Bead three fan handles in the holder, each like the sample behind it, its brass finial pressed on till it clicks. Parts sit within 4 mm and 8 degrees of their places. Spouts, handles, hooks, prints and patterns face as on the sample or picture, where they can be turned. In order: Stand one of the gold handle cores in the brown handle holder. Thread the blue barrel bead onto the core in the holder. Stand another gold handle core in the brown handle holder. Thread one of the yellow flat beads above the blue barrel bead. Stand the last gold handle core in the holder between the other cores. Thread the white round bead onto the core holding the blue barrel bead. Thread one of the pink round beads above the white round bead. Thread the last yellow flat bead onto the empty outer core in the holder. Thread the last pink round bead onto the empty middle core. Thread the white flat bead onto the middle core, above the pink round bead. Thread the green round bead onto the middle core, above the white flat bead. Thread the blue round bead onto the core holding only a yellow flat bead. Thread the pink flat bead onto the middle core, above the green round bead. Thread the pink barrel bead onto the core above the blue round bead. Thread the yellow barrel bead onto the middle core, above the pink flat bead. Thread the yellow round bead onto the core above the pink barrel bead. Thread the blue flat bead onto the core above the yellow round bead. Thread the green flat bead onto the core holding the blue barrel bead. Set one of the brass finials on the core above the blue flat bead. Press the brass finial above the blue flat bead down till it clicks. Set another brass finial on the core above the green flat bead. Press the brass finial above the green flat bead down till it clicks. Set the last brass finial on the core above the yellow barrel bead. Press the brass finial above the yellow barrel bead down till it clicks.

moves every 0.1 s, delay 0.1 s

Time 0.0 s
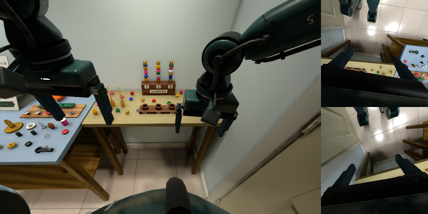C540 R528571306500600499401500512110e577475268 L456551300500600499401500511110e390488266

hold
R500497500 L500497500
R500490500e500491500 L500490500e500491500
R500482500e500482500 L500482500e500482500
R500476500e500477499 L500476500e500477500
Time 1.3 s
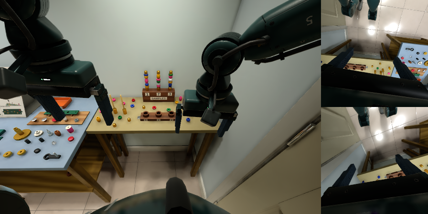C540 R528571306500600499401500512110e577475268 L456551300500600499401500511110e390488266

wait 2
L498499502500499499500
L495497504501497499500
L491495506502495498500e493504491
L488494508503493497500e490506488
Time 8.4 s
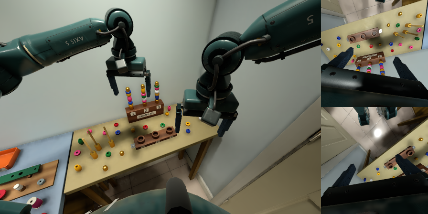C540 R528571306500600499401500512110e578475268 L474564344500600500401500511110e409526310

R501501501500500500460 L499501500500500500460
R505505507500502500460e505506507 L494505499500500500460
R510511515501504500460e511513514 L488511497500499501460
R516519525502508500460e518522521 L480519495500498501460
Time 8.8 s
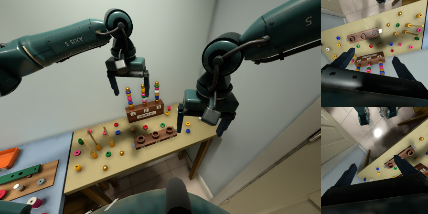C540 R528572307500600500401500513098e578476269 L473565344500600500401500511099e408527310

R522525533502512499460e522530526 L472526492500498500460
R525529537503516499460e523535526 L467530491500498500460
R526529539504518499465e522537524 L465532491499497500460
R525527537504518499500e520537521 L465532491499497500463
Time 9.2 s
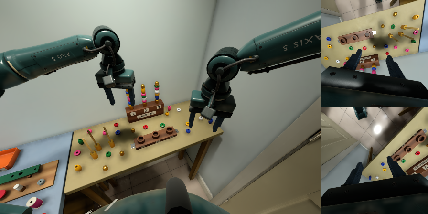C540 R537582320501600502404500529062e587487279 L463575341500600500400500508063e398532304

R524526535504518498500e518537518 L465532491500497500500
R523525533504518498500e516539516 L466531491500497500500
R523525533503519498500e514540514 L469528492500497500500
R523524533503519498500e510538513 L476522494
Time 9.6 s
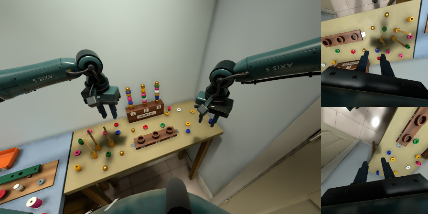C540 R547593334505600506415501553036e595503287 L448588337500600500400500504027e386538294

R522524532503518498500e503531512 L484514496
R523525532504518497500e499530512 L492507498
R523526533503518497500e494527512 L497503499
R525527535503519497500e489525513
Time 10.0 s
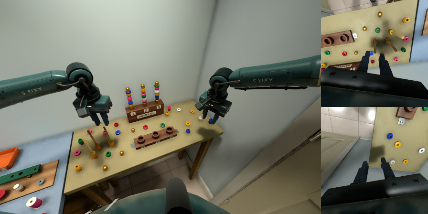C540 R557604348510599508432501574036e597518292 L440595335500600500400500502026e381540289

R526528537503518497500
R526529537502516497500
R524528535501514498500
R519522529501510498500
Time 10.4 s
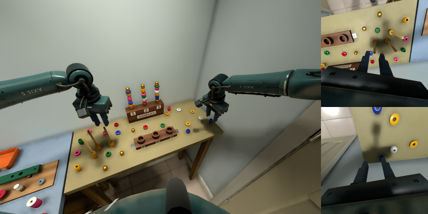C540 R567614361516598508452501587036e591530298 L440595335500600500400500502026e381540289

R513514520502505499500
R506506510501502500500
hold
R499500501
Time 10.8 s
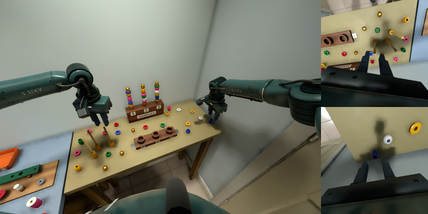C540 R574622372519598507463501593036e584539302 L440595335500600500400500502026e381540289

hold
hold
R500500500
hold
L500500500499499500500
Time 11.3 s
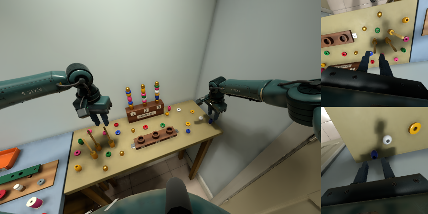C540 R574622372519598507463501593036e584540302 L440595335500600500400500502026e381540289

hold
L500500500500500500500
hold
L500501500
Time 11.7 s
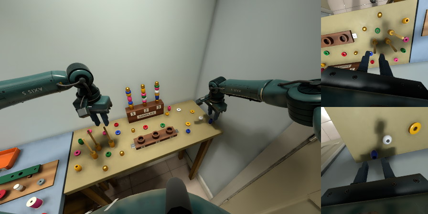C540 R574622372519598507463501593036e584540302 L440595335500600499400500502026e381540289

L500508500
L500517500
L500521500
L500521500
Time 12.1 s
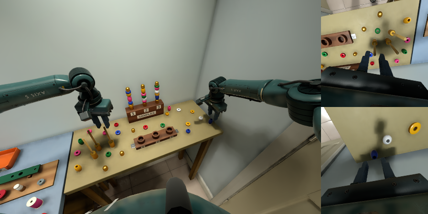C540 R574622372519598507463501593036e584540302 L440599335500600499400500502026e381541289

L500517500
L500513500
L500507500
hold
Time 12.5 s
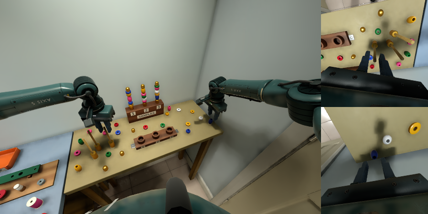C540 R574622372519598507463501593036e584539302 L441607335500600499400500502026e382544289

hold
L500500500500500500474
hold
hold
hold
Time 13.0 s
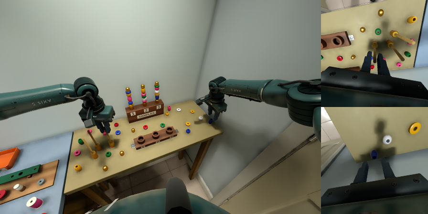C540 R574622372519598507463501593036e584540302 L440607335500600499400500502012e382544289

hold
hold
L500498500
L501491500
L504483501
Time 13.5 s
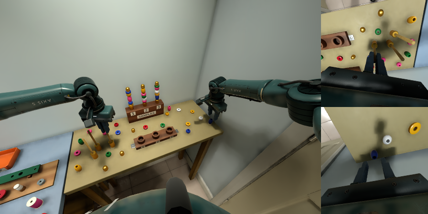C540 R574622372519598507463501593036e584540302 L441606335500600499400500502007e382544289

L515478504
L527476507
L538478510
L545482512
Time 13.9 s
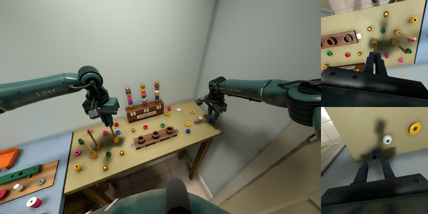C540 R574622372519598507463501593036e584540302 L448597337500600499400500502007e385542293

L549487513e536493532
L551490513
L551491513
L551492513
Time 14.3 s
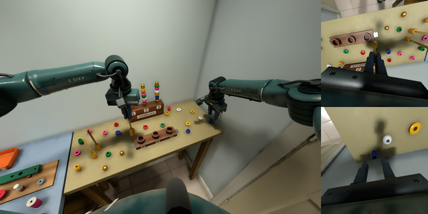C540 R574622372519598507463501593036e584539302 L469592342499600499400500502007e400539306

L550493513
L550494513
L551495513
L551497512
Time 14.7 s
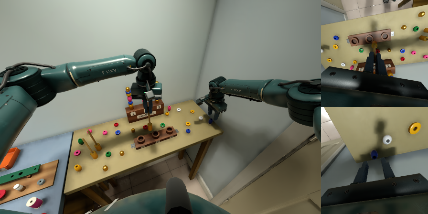C540 R574622372519598507463501593036e584539302 L490589348500600499400500502007e420538316

L548502512
L542506511
L530511508
L517513505
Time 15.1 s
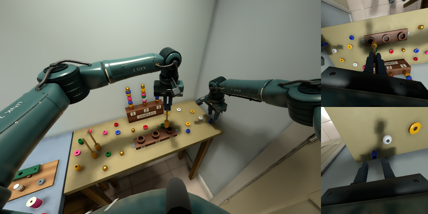C540 R574622372519598507463501593036e584539302 L508589352500600499400500502007e440538319

R500500500 L506509502
hold
L500500500
hold
L500501500
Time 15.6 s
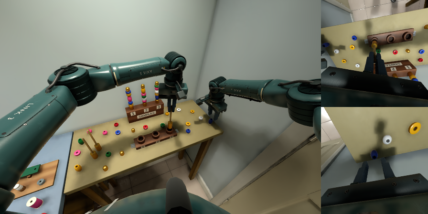C540 R574622372519598507463501593036e584539302 L513593353500600500400500502007e445540319

L499505500
L499510499
L499511499
L500510500
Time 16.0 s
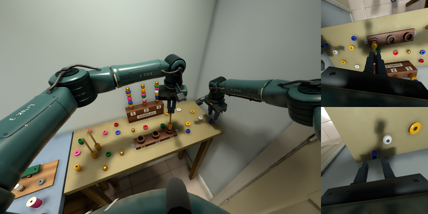C540 R574622372519598507463501593036e584539302 L512595353500600499400500502007e445541319

hold
L500502500
hold
hold
R500508501 L500502500
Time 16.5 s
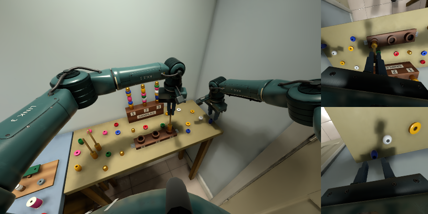C540 R574622372519598507463501593036e584539302 L512598353500600499400500502007e445542319

R500517501 L500505500
R499521500 L500507500
R500519500 L500506500
R500515500 L500506500
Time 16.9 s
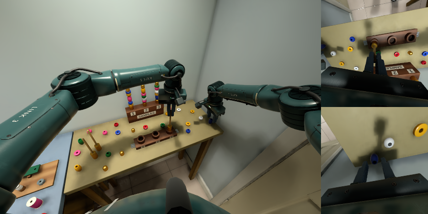C540 R574629372519598507463501593036e582543302 L512600353500600499400500502007e445543319

R500512500 L500506500
R500507500
L500501500
hold
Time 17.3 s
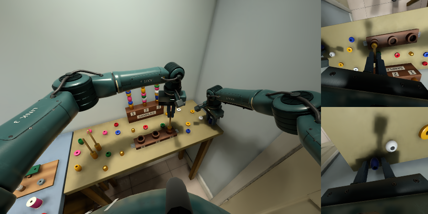C540 R574633372519598507463501593036e580547302 L512602353500600499400500502007e445544319

R500499500500500499483 L500500500500500500519
hold
hold
hold
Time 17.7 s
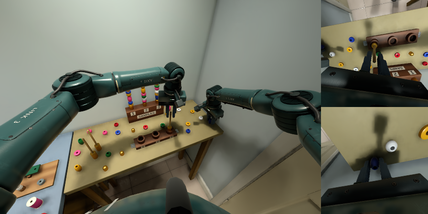C540 R574633372520598507463501593023e580547303 L512602353500600499400500502022e445544319

L500498500
R500497501 L500491500
R499494500501500500495 L500482500
R498489499 L498473499
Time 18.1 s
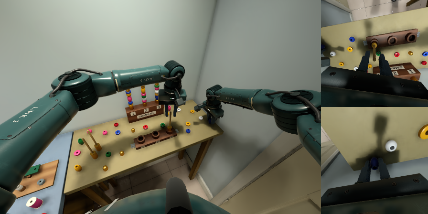C540 R574632372520598507463501593022e580547303 L512599353500600499400500502026e445543319

R495486498500499500500 L494468498
R490483497 L484474496
R484481495499499500500 L473486493500499500500
R479480493500498500500 L461497490500498500500
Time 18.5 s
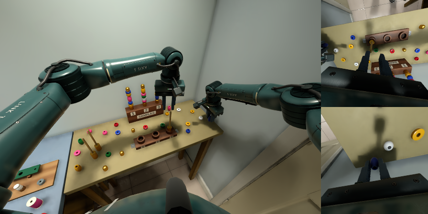C540 R571626371520598507462500593022e582542302 L507588352500600500400500502026e441538319

R475479492500498501500 L453502487
R474480492500497500500 L450505486499498501500
R473480492500497500500 L449506487499497501500
R471480491500496500500e492480501 L449506487
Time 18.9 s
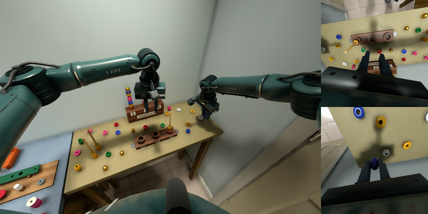C540 R562618369519598508460500591022e582535302 L491589347500600500400500499026e422538317

R469479490499496500500e491481500 L449505486500498500500
R467479489499495500500e489483501 L450505486500497500500
R465478489500495500500e489485501 L449505487500497500500
R464477489500495500500e489484499 L449505487499497500500
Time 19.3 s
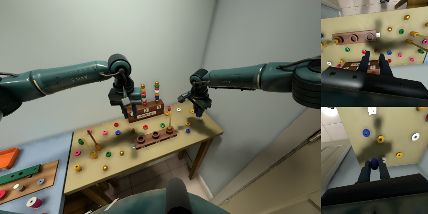C540 R547609364519598509453501588022e579527303 L467591341500600500400500495026e402540308

R461475488500494500500 L449505487499497500500
R459474487500494500500 L450505487
R456472486500494500500 L449505487500498501500
R455472486499494501500 L450505487500498501500
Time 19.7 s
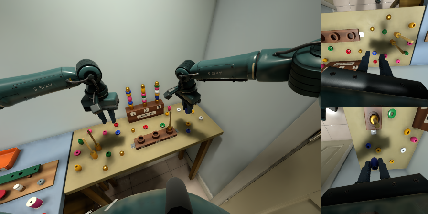C540 R531598359518598511446500584022e573520303 L445593335500600499400500491026e386540294

R456473486499495501500 L454504487500498500500
R466478489500497500500 L464503490
R476485492 L475502493
R488493497500499500500 L488502497
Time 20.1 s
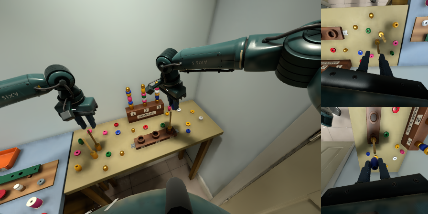C540 R514588354517598512441501581022e563515303 L428595331501600500401501489026e375541279

L496501500
hold
R501500500
hold
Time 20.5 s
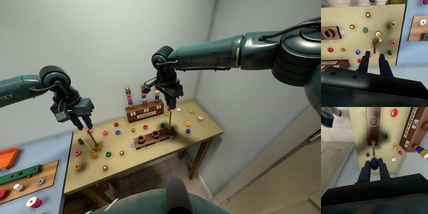C540 R512587353517598512440501580022e561514303 L425595330500600500401500489026e373541276

hold
R500506500 L500504500
R500511501 L500509500
R500512500 L500512500
R500509501 L500511500
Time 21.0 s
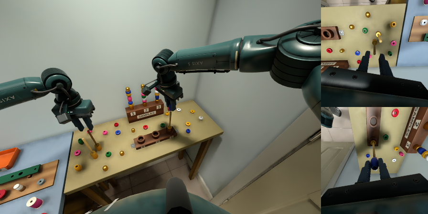C540 R512589353517598512440501580022e561516303 L425597330500600499401500489026e373541276

R500508500 L500511500
R500510500 L500511500e500498501
R500517500 L500510500
R500524500e498509502 L500508500
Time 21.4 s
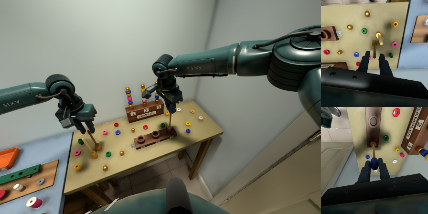C540 R513593353517598512440501580022e561517304 L425602330500600499401500489026e374541276

R500529500e496512503 L500508500
R500532500 L500506500
R500533500 L500505500
R500530500 L500504500
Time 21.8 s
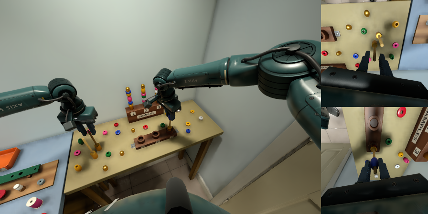C540 R513606353517598512440501580022e559523305 L426605330500600499401500489026e374542277

R500524500 L500503500
R500518500 L500502500
R500510500 L500502500
hold
